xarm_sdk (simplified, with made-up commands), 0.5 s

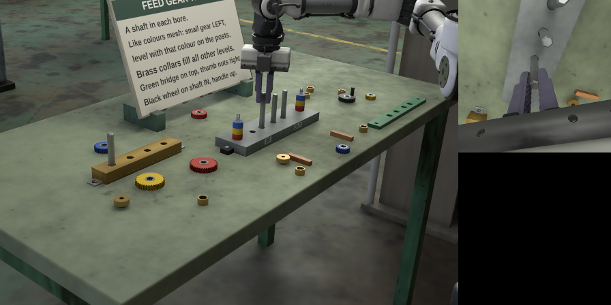R 704 17 922, 0 0 -100, -86 -51 0, 11. Base. Camera -115 1162 1411, 57 -71 -41, -77 -64 4
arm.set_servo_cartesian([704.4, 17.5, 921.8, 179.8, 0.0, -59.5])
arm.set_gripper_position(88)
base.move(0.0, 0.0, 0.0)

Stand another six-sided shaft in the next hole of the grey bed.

arm.set_servo_cartesian([704.2, 17.7, 905.1, 179.8, 0.0, -59.6])
arm.set_gripper_position(180)
base.move(-0.2, 0.1, 0.0)
